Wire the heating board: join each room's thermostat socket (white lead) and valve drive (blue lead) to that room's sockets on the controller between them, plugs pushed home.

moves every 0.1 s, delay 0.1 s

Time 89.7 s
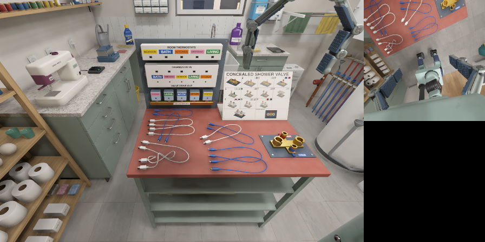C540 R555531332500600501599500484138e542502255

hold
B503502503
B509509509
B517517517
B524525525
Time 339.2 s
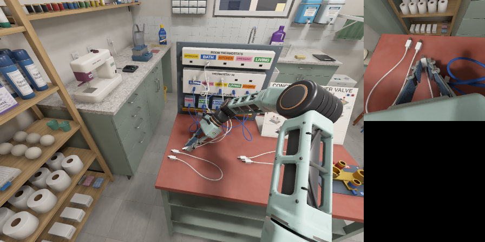C540 R511652384437576486478499597017e572548324

R500502500499500500492
R500502500499500500492
hold
hold
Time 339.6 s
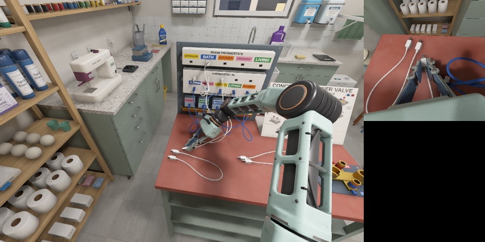C540 R511652384437576486477499597016e572549324

R498489487e498484491
R495476474500501500500e499468479
R494465464500503501500
R494460461498505503500
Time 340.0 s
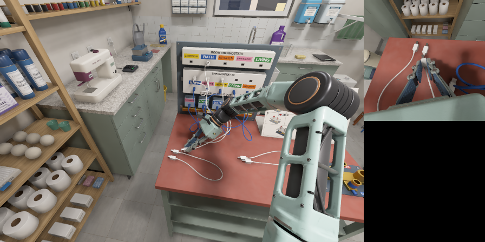C540 R509641372436576488481499598016e573537316

R493454464495511505500
R493450471492516507500
R494444484490519509500
R496441497489521511500
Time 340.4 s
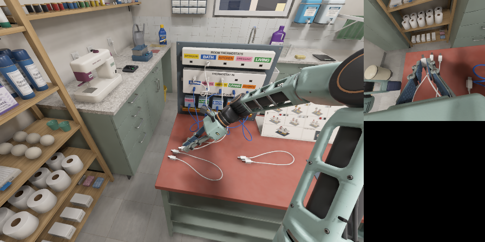C540 R507619362427568498507510599016e572520296

R498442508489522512500
R499443514488523513500
R499443518487524515500
R499445519487524516500
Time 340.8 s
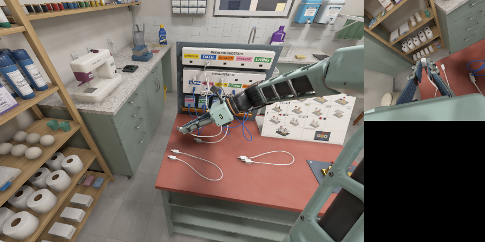C540 R506597367418556512533528590016e568512283

R500446521487524517500
R501447522486524518500
R502448524486523519500
R502448526486522520500
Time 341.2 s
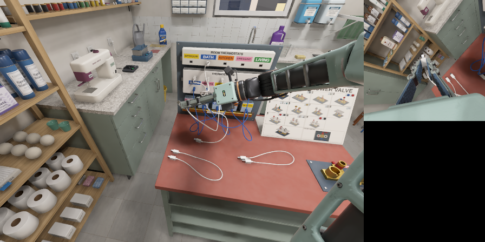C540 R507572377414538535552560562016e561507275

R503451530486521521500
R505454534487520521500
R507462541487519522500
R507471548487519522500
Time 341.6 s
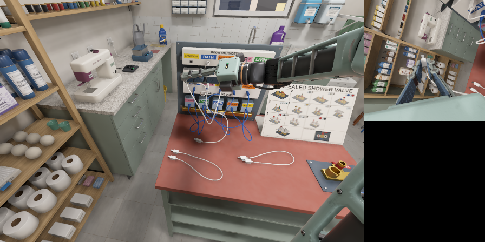C540 R509556390417523552545582535016e559506274

R508484554488518522500
R508496557489516522500
R508507558490514521500
R508516556492513519500
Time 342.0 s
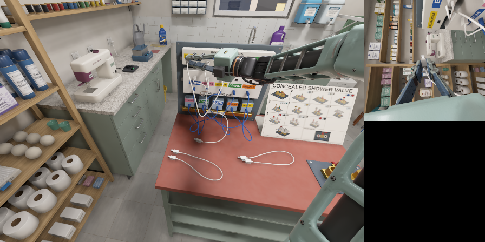C540 R512553415426508567521597511016e568514287

R507522548493511516500
R506526538495508513500
R505526528497505508500
R504522521498503504500
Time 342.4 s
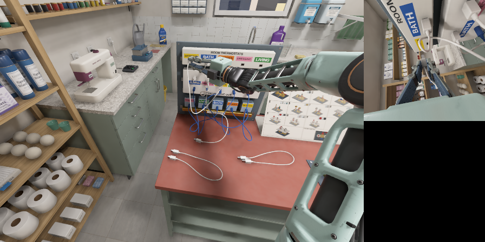C540 R514563432434500575502600501016e575525301

R502513511499502502500
R501505503
hold
hold
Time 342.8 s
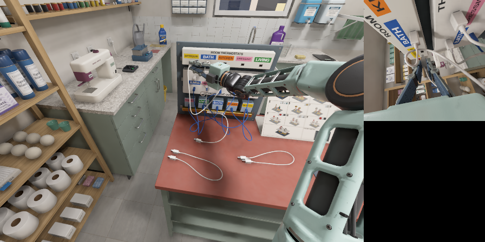C540 R515567435435500576500600500016e576528304

hold
hold
hold
hold
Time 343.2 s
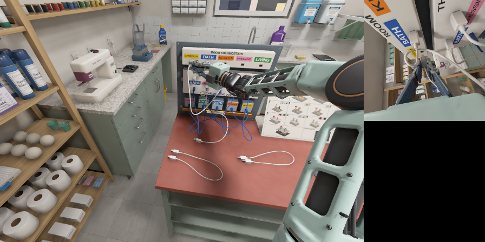C540 R515567435435500576500600500016e576528304

hold
hold
hold
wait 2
R500500506499500500500
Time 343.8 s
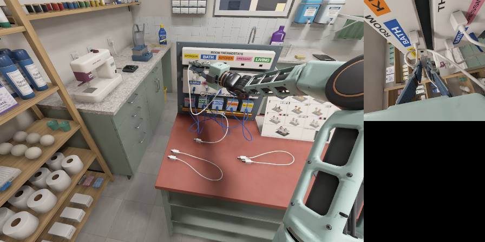C540 R515567435435500576500600500016e576528304

R500499511498501500500
R501500512
R502500510
R501500506
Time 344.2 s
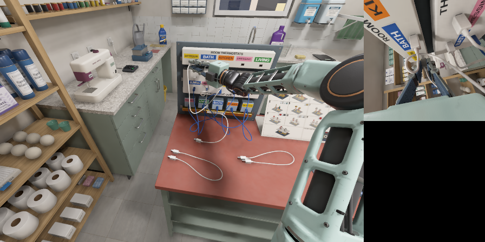C540 R515567439436501577500600498016e575530307

hold
hold
R500500509
R501500515
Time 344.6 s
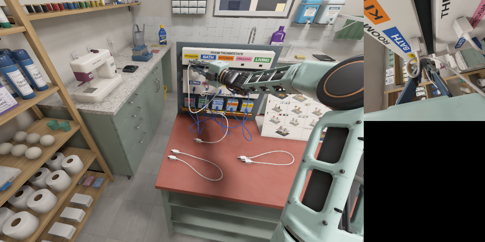C540 R515567440436501577500600498016e575531308

R501500515
R500501514
R500501512501502500500
hold
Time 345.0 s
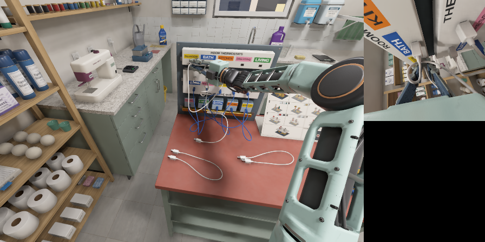C539 R516567443435501576500600499016e575532310

hold
R500500509
R499500505
R499500500
R499500499
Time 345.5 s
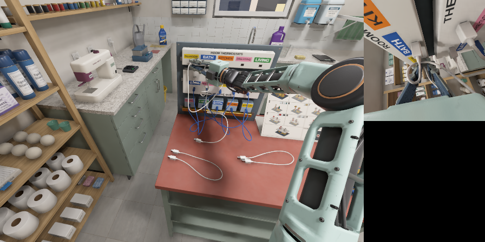C540 R516567442435501576500600499016e575531309

hold
hold
R500500500500500500510
R500500500500500500507
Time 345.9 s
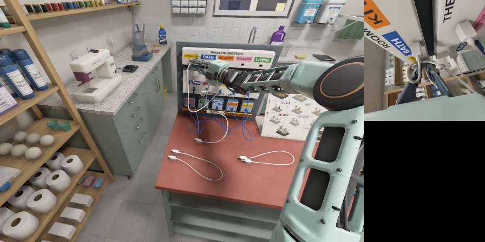C540 R516567441436501577500600499017e575531308

hold
hold
R503500492
R509498477
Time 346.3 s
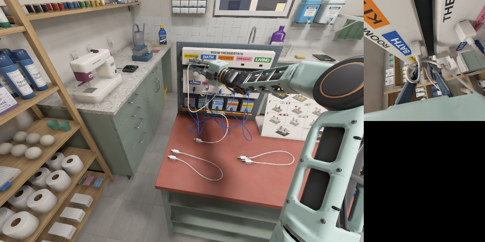C540 R516567440436501577500600499023e576530307

R516497463
R519497454
R521497450e503476460
R525497448
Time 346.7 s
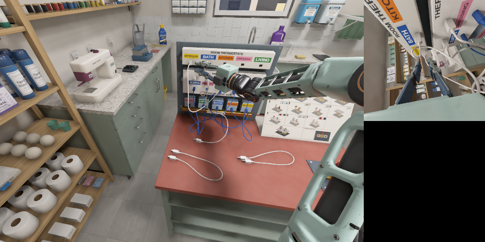C540 R524566421437501577500600499023e577520292

R530497450
R535498452
R536502453502498495500
R534508454505495487500
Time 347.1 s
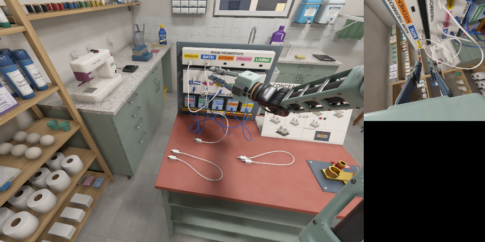C540 R539565400436502577503600500023e573512276

R529516457507493480500
R524525459509492475500
R517532464511490472500
R511539469511488471500
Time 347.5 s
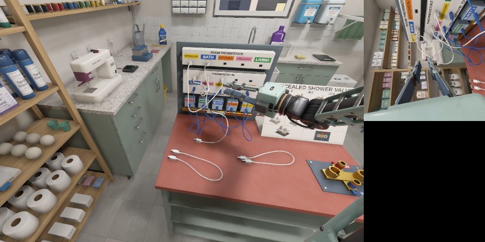C540 R549575382431516571537592516023e571509269

R505543476511487471500
R500545481511485471500
R496546488511484472500
R493546496511483473500e516511512
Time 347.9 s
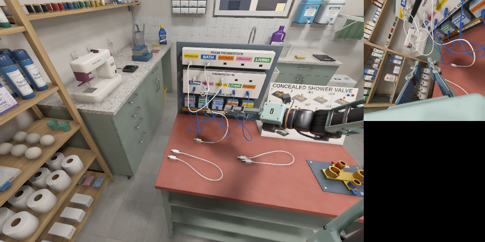C540 R550594374428534560565564541023e576511272

R491546503511481474500
R489544509511480475500
R486543515510480476500
R484542520509479478500
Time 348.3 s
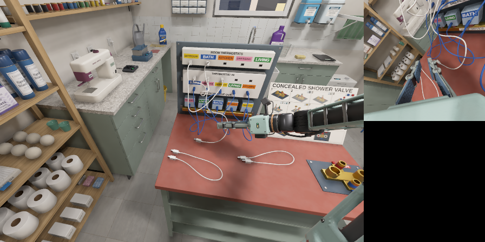C540 R545614378428553546565529570023e583518281

R483541524508480480500
R481540527508481482500
R481538526507483486500
R484534524505488490500
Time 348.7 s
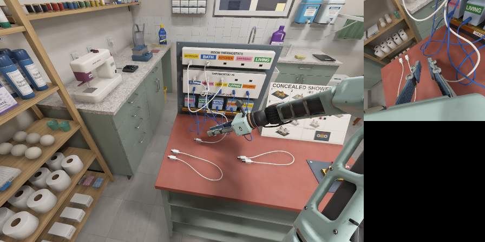C540 R537631389432566531545504589023e584529299

R487530519503493494500
R489526512
R493518506
R497508502
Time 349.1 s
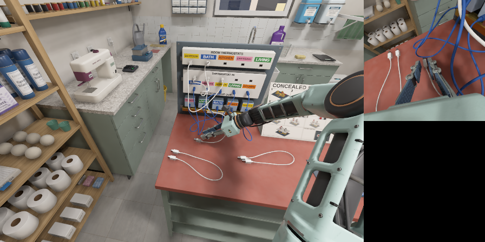C540 R532643395433569529539500592023e584537308

hold
hold
hold
R495510501500500500497
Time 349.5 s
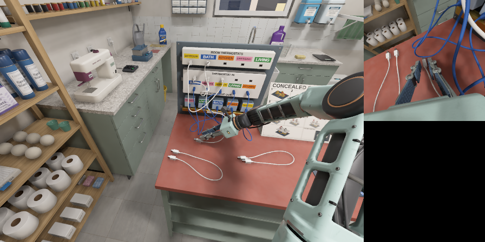C540 R532643395433569529540500592023e584537309

R490521501
R490523502
R494518502
R497510501
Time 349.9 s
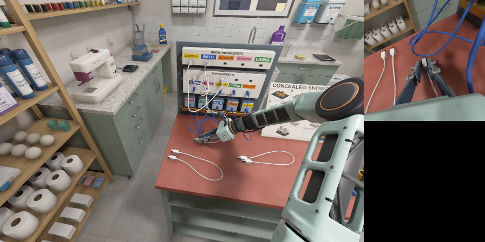C540 R528652396433568529540500592020e585543313

hold
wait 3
R499501500500500500490
R499501500500500500490
R499501500500500500490
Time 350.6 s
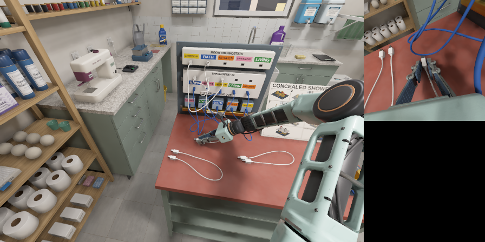C540 R528652396433568529540500592018e585543313

R500500500500500500486
hold
hold
hold
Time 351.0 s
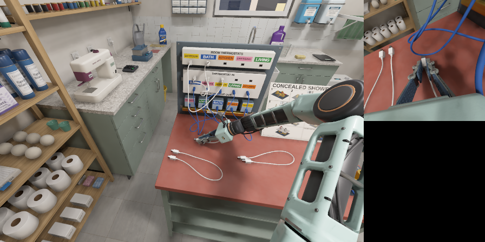C540 R528652396433568529540500592013e585543313

hold
R505487487
R510475472
R515477462e502470469
R516484464499500500500e502476472
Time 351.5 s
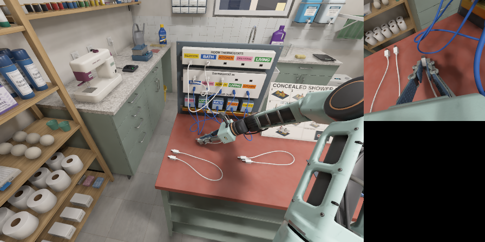C540 R531646388434569530540499592013e586534304

R520474484498501499500e494477477
R524458504497503498500e481474483
R524452515494508496500
R523454518492513493500
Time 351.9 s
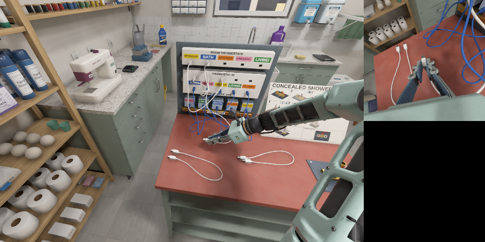C540 R540632383437571530544501590013e579523295

R522455520492517492500
R521456520492520492500
R520458521494523492500
R520458522497525492500
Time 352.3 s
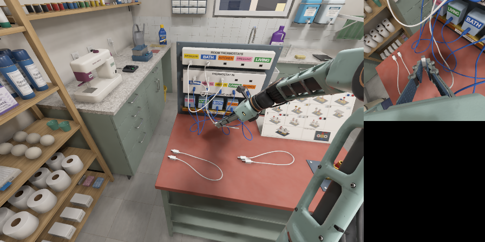C540 R550613391455582536567505574013e564514289

R519459522499526493500
R519460523501527494500
R518460524504528496500
R517460523507528497500
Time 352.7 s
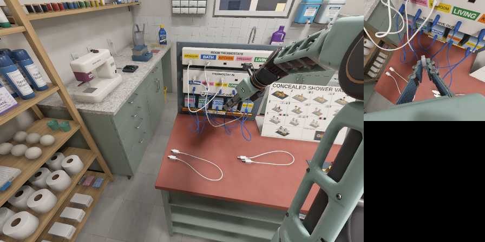C540 R558595401480585548591498542013e554509285

R517459523509527499500
R517457524511525501500
R517457525512523502500
R516458525512520503500
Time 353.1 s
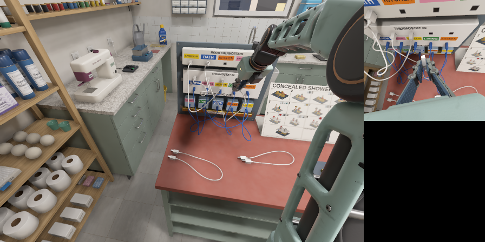C540 R566576412502577563600494504013e547507282

R514461523510515503500
R513468520507510502500
R509487518503505501500
R505504516
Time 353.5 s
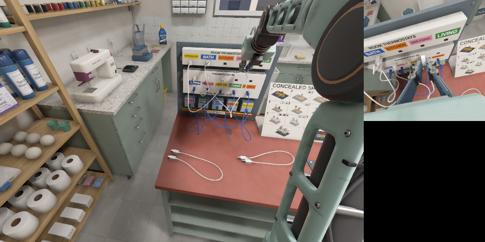C540 R571561422512569571599499484013e546509287

R503508510
hold
R500499499
hold
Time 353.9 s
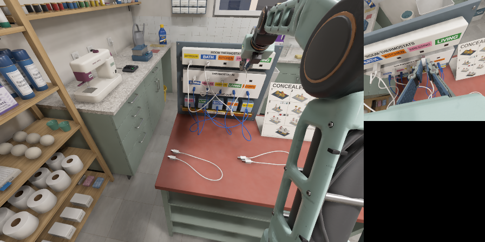C540 R572563425513569571599499483013e547510289

hold
hold
hold
hold
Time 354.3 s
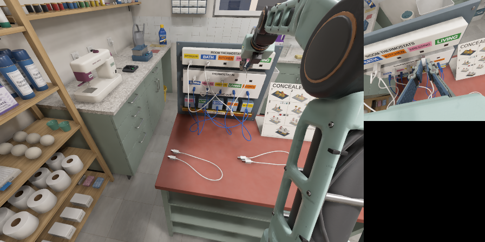C540 R572563425513569571599499483013e547510289

R501500507500500501500
R502501514500499501500
R502502515
R501501511
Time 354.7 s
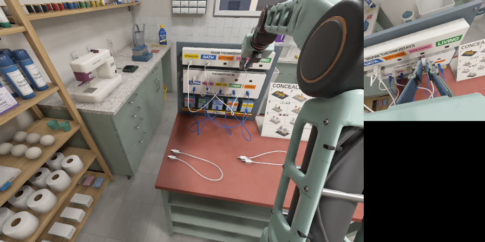C540 R573563429511570571599500484013e548512293

R500499506
hold
hold
R501501509
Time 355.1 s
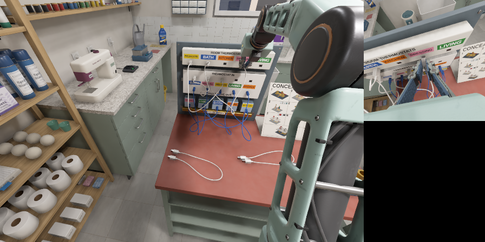C540 R573563430511570571599500484013e548513295

R502501515
R502502515
R502502514
R501502511
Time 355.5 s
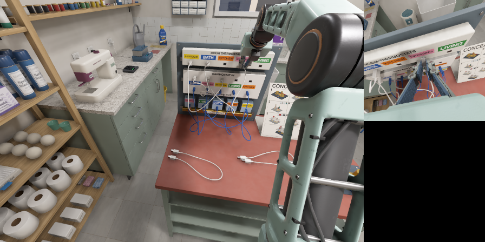C539 R574563433511571570599500484013e549515299

hold
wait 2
R500501505
R499501501
R499501500
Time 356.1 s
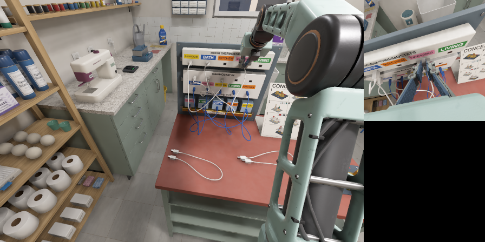C540 R574563433511570571599500484013e549514297

hold
R499500500
hold
R499500500500500500510
hold
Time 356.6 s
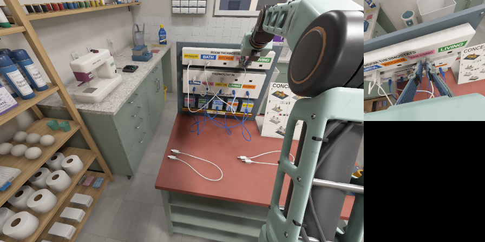C540 R573563432511570571599500484016e549514296

hold
hold
hold
hold
Re494500501
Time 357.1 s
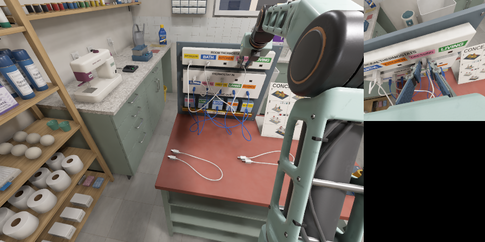C540 R573563432511570571599500484023e549514296

hold
R498493493e493496494
R498482481500499500500e493490482
R493479465500496500500
